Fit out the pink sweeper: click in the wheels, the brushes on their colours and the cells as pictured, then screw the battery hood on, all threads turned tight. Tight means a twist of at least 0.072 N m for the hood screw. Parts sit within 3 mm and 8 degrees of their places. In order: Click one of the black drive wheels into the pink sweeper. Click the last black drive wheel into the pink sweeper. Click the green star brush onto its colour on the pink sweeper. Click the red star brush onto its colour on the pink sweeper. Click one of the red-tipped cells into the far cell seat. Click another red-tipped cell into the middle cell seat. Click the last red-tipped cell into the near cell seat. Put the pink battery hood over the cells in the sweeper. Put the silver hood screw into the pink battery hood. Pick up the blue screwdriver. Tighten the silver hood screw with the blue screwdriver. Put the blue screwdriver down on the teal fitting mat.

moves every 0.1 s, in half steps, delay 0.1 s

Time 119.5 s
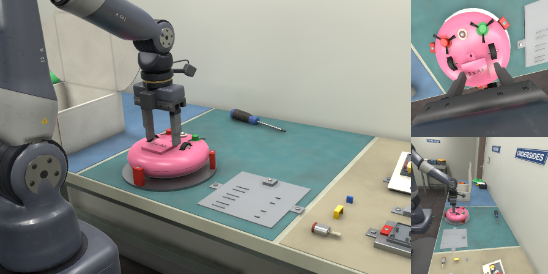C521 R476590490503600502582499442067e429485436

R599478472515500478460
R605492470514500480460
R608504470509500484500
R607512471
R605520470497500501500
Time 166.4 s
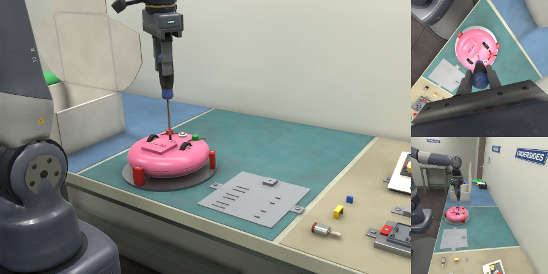C521 R475555498498600504472496596033e424484431

R501508505501614503500
R501508505502614501500
R501508505502614501500
R504508505502612501500
R505508503502614501500
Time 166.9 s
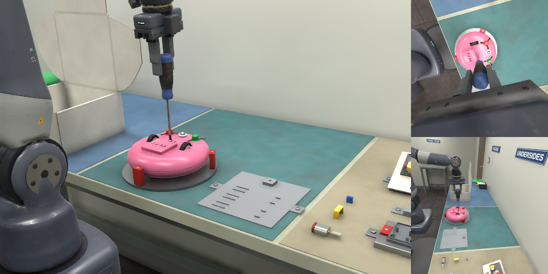C521 R475555499502600504569496573033e424484431

R505508503503614499500
R503508502501614498500
R506510501501616498500
R507510500503616499500
R506510497501616498500
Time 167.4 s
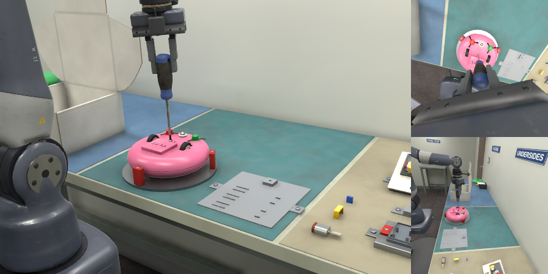C521 R476555500504600500597496477033e425484433

R506510497501616498500
R505510496500612500500
R505510496498614499500
R503510495498614499500
R501510494498614499500
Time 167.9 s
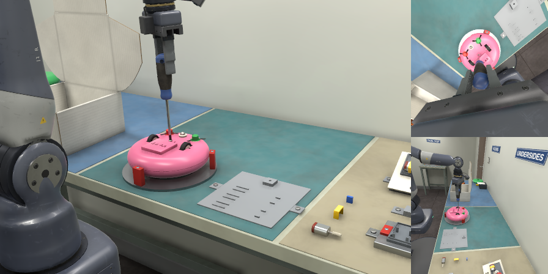C521 R477555499502600496529496404033e427485435

R501510494498616499500
R500510493497614501500
R499510495497612501500
R499510495497606501500
R498510496497570501500
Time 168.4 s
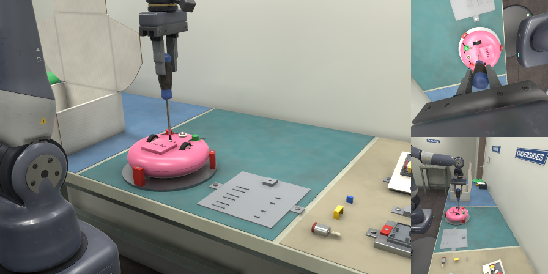C521 R476555498498600496432496427033e427485435

hold
hold
hold
R499502497497504501500
R499494497497498501500
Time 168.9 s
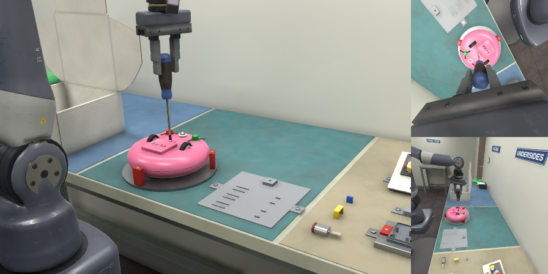C521 R476555498497600497419496442033e427485435

R501494498500456500500
R501496498500410500500
R502498501500388500500
R502498504500384500500
R502498504500384500500
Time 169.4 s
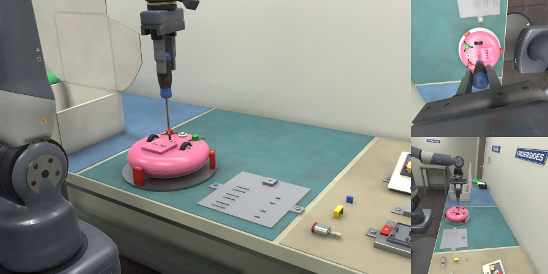C521 R477554498500600495481495402033e427485435

R501500503501384498500
R499500502501382498500
R499498502500384500500
R498498503500386500500
R498500503501384498500
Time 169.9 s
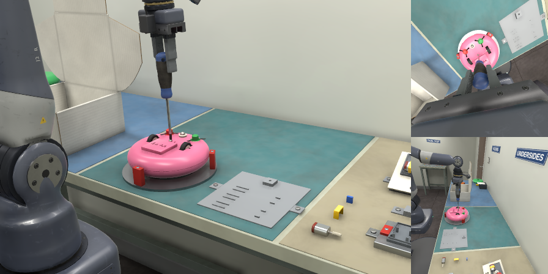C521 R477554499504600498571495429033e426484434

R497500501501382498500
R496498500500384500500
R496498500500382500500
R497500498501384498500
R498500496501386498500
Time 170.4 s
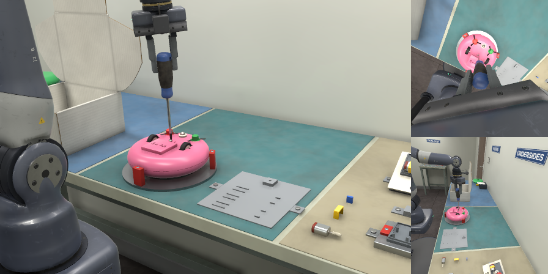C521 R476554500504600503595496531033e424484432

R498500496500384500500
R498498496500384500500
R498498496501382498500
R499500495501384498500
R499500495501384498500
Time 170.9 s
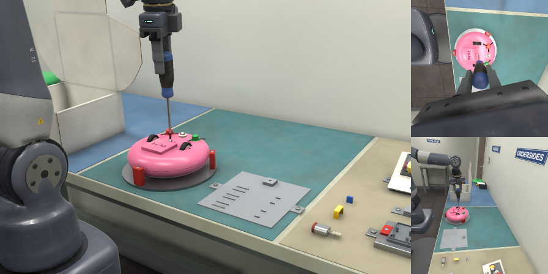C521 R475554499499600505517495598033e424484431

R500500496501384498500
R503500495500392500500
R502506497500432500500
R501514498500482500500
R500516500500516500500
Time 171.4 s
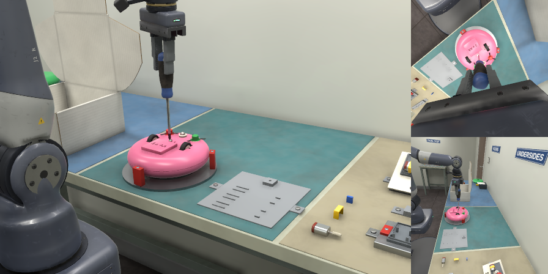C521 R475554498496600503439495579033e425484432

R500516500500538500500
R499516502500570500500
R498516503499598502500
R500516504499610502500
R501516505499614502500
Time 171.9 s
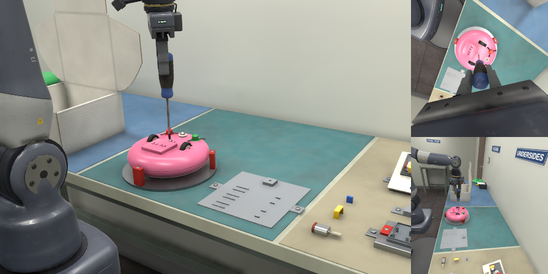C521 R475554499499600505502495600033e424484431

R501516505501614503500
R501516505501614503500
R502516504502614501500
R504516505502614501500
R505516503502614501500
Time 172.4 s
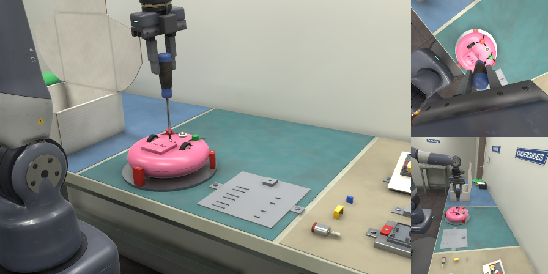C521 R475554499503600503587496548033e424484431

R505516503500616500500
R506516501500614500500
R507516500500614500500
R505516499501616498500
R506516497501614498500
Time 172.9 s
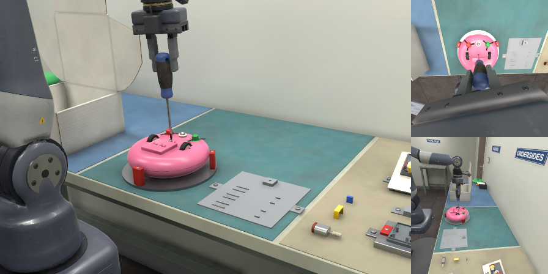C521 R476554500504600499586496448033e425484433

R505516496500616500500
R505518496498616499500
R503518495498616499500
R502518492498616499500
R502518492497616501500
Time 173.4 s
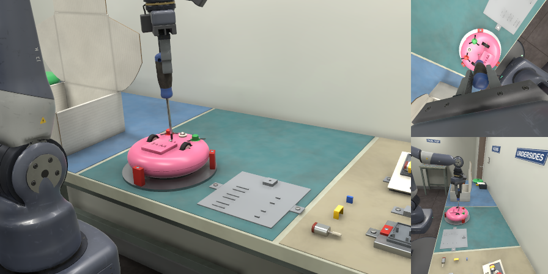C521 R477554499501600497498497400033e426485434

R501518494496616500500
R499518495495612501500
R498518492495606501500
R498518492496570502500
R499518495495526501500
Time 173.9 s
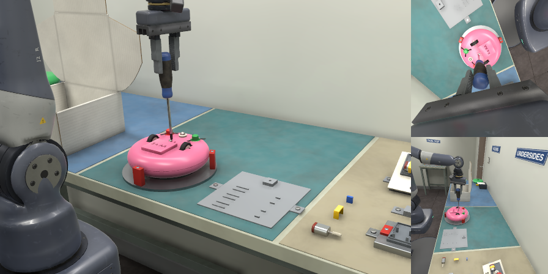C521 R476554498498600498421497438033e427485434

hold
hold
R499504497497500501500
R501490498500498500500
R501482498502484501500
R498480499503466499500
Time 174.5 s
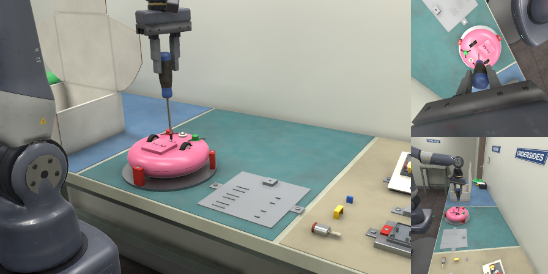C521 R477553498498600498420497440033e426485434

R498486499503436499500
R500492500503412502500
R500498500503400502500
R500498500503396502500
R499498497503396502500
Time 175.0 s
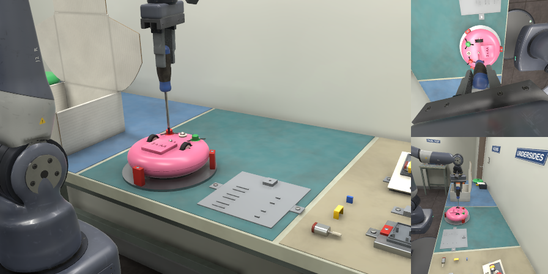C521 R476551498497600499480499402033e426484433

R499498497504394500500
R499498497504394500500
R500498500504394500500
R500498500504396500500
R500498500504394500500
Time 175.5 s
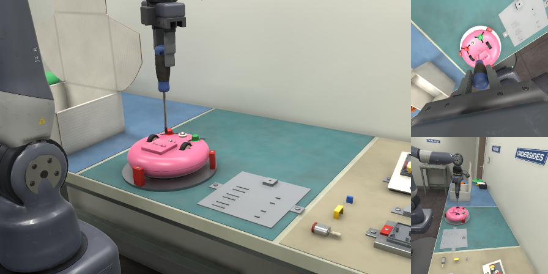C521 R476550498497600500564502423033e426484433

R499498497504392500500
R499498497504392500500
R501498498505396499500
R500498500505394499500
R498498499505392499500
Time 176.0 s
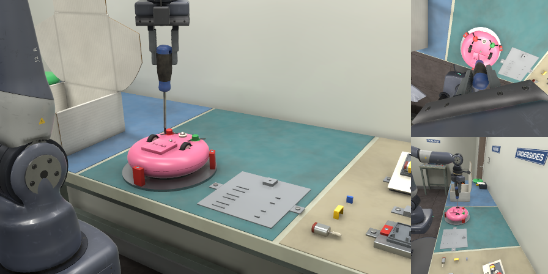C521 R476550498496600501598504521033e426484433

R501496498505394499500
R501496498505394499500
R500498500505394499500
R498498499505394499500
R499498497506394497500
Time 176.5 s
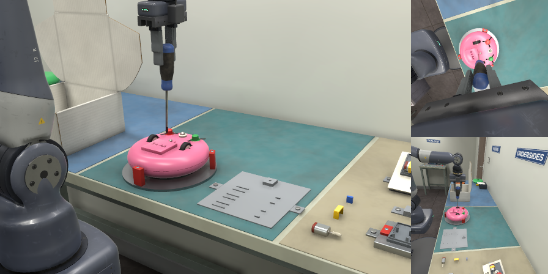C521 R476549498496600501535500594033e426484433

R501496498506396497500
R500496500506402497500
R500498500504414498500
R499498497504432498500
R497492498503458499500
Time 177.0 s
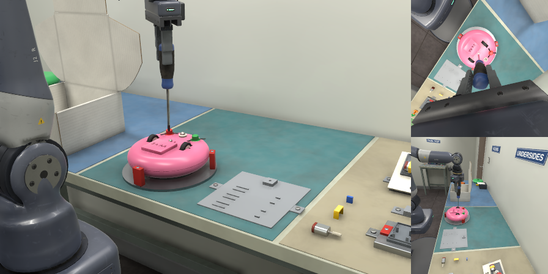C521 R476549498496600502455496589033e425484432

R494486499502478501500
R496490500
hold
hold
hold
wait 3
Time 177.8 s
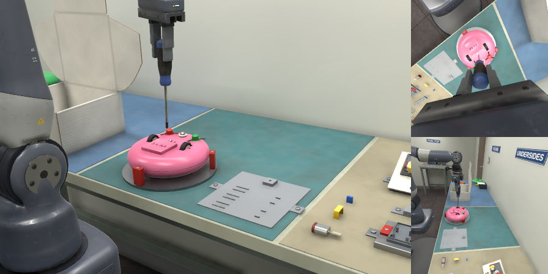C521 R475547498495600503438495578033e425484432

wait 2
R501500498501500498500
R501506498499500497500
R500510500499500497500
R500510500500500496500
R501508498500500496500
R499510497
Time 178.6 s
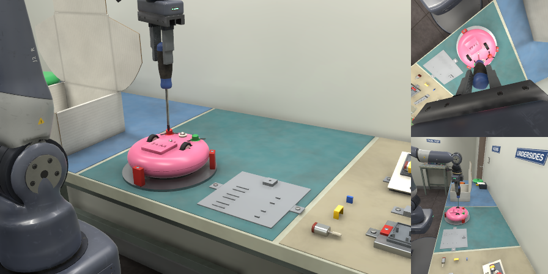C521 R475549498498600503438497578033e424484431

R498512499
R500510500
R500510500
R501510498
R501510498
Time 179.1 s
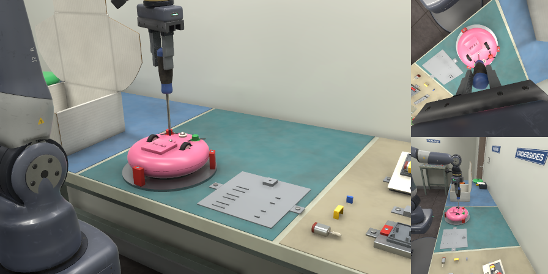C521 R475552498499600502438497578033e424484431

R501510498
R500512500
R500510500
R500510500
R501498498
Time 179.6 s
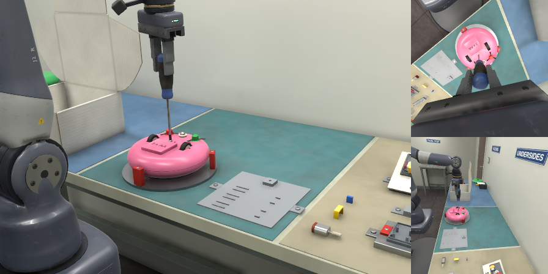C521 R475555498499600503438497578033e424484432

hold
hold
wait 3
R498502499500502500500
R498506499500506500500
R500506500500520500500
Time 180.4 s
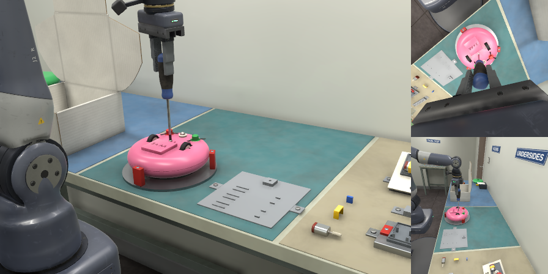C521 R475555498499600503439497579033e424484431

R500506500499538502500
R500506500499568502500
R499506502499596502500
R501504503499610502500
R501504503499614502500
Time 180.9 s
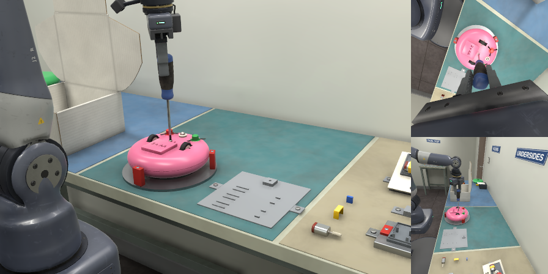C521 R475555499501600503504497600033e424484431

R502504501499612502500
R502504501499608502500
R500500500500468500500
hold
hold
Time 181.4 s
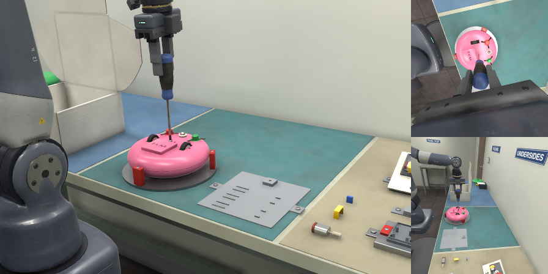C521 R475555499502600502534498594033e424484432

hold
hold
R500500500502510501500
R500502500503522502500
R500502500503530502500
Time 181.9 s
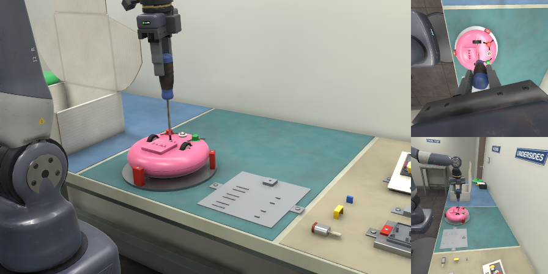C521 R475555499502600502538497592033e424484432

R500502500502530501500
R500502500502528501500
R500502500502526501500
R500502500502518501500
hold
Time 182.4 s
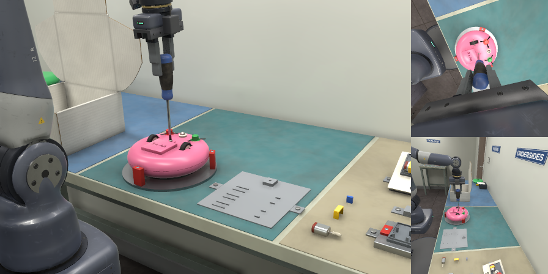C521 R475555499503600502557497582033e424484431

hold
R501502498502492501500
R501498498502480501500
R501490498502484501500
R504478500
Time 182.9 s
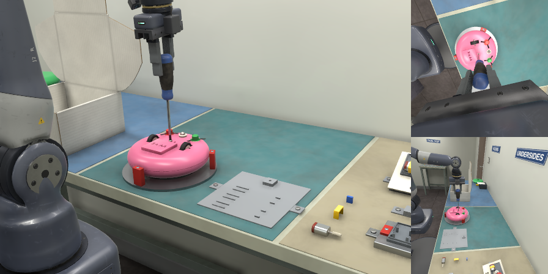C521 R475555499502600503549497587033e424484431

R515468511
R529464526
R551474548497504494500
R570488566495508488500
R579506576495510485500
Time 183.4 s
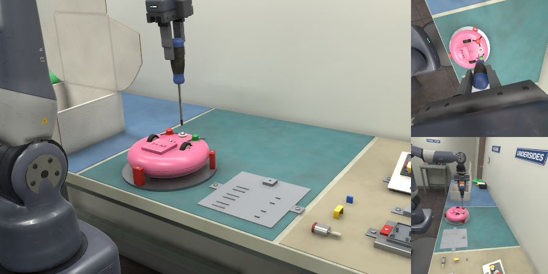C521 R486548509506600501551496586033e432486441

R580516574496512484500
R578522573496514479500
R578526573495514476500
R576532572495514476500
R576538569497514477500
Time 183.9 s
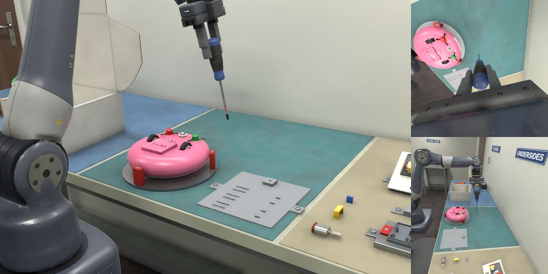C521 R507554528523597493561491579033e446495463

R575544571497514477500
R570546566499512478500
R565552559498510480500
R556556551498508483500
R543554538500506488500
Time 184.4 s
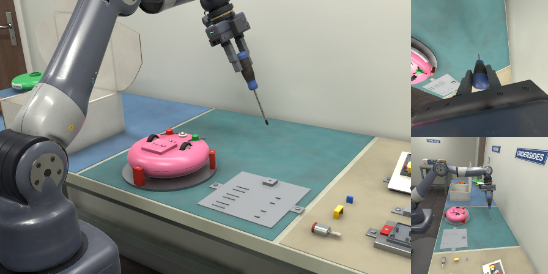C521 R526568546539591487566482573033e457513483

R529548526501504491500
R515538513
R504528505
R501514498
R501508498
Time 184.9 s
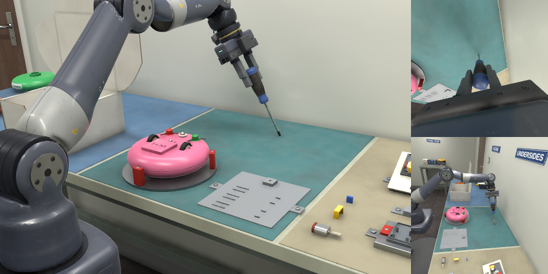C521 R530576550543589486567479571033e459518487

hold
hold
R492514509504500505508
R481522521507498508500
R472536537509496512508
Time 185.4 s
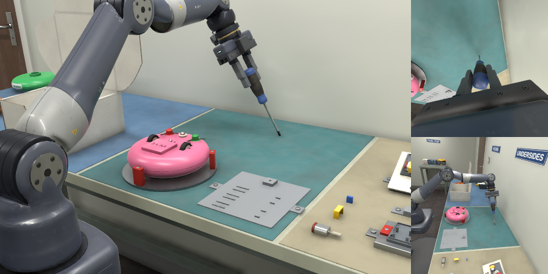C521 R527578552541591488567480571034e459520488

R469546547512496516508
R465550549512496519500
R466550547512496519500
R470558545512496519500
R476560542511496518497
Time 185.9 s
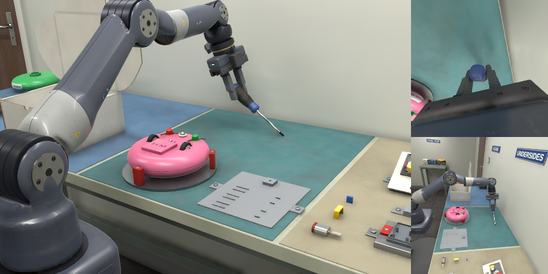C521 R519592566526597499568483571032e461528494

R480564535511496518500
R486558524510496515497
R494528510
R497506501502500504497
hold
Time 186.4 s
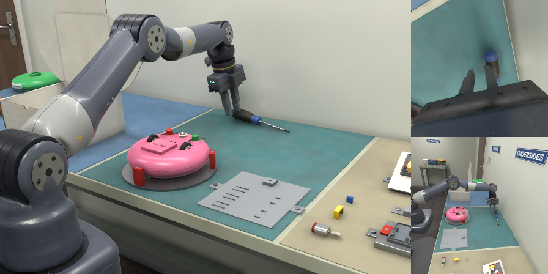C521 R516603572516599505568485572023e463535497

R502498497500500500497
hold
R499498497500500500497
hold
R499498497500500500497
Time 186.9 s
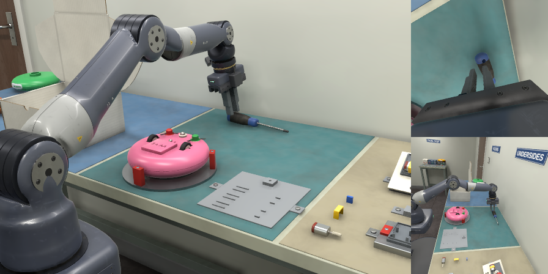C521 R516603571516599505568486572017e463535497

hold
R501498498500500500536
hold
hold
hold
